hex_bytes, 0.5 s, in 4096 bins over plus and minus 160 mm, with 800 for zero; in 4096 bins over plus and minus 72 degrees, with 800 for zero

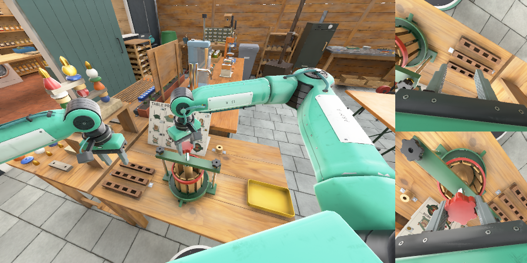R -44 406 348, 1 100 -1, -78 0 -63, 50. L -296 406 286, 0 100 1, -100 0 -4, 51. Base. Camera 700, 0 67 74, 100 0 0

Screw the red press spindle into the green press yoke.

7FD805807804801EAAA4F7FF80880380080080088C800800800
